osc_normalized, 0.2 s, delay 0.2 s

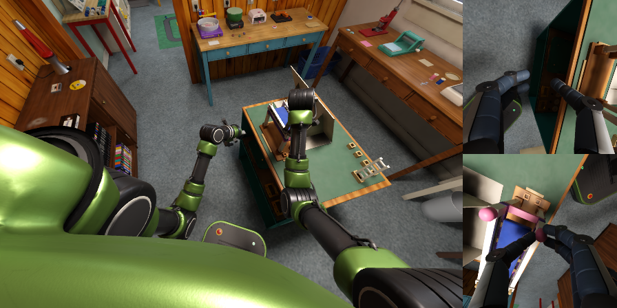R 622 -105 233, -2 0 -100, -91 42 2, 9, tips 0 -14 145, 12 13 146, -12 12 146. L 556 143 141, 37 -3 -93, 61 -75 26, 34, tips 0 26 146, 12 -25 146, -12 -25 146. Base. Camera 97 20 835, 47 15 -87, 30 -96 0

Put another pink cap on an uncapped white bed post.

[0.000, 0.000, 0.000, 0.000, 0.000, 0.000, 1.00, 0.000, -0.040, 0.021, 0.000, 0.038, 0.017, 0.000, 0.025, 0.012, 0.000, 0.000, 0.000, 0.000, 0.000, 0.000, 0.47, 0.000, 0.000, 0.000, 0.000, 0.000, 0.000, 0.000, 0.000, 0.000, 0.000, 0.000, 0.000]
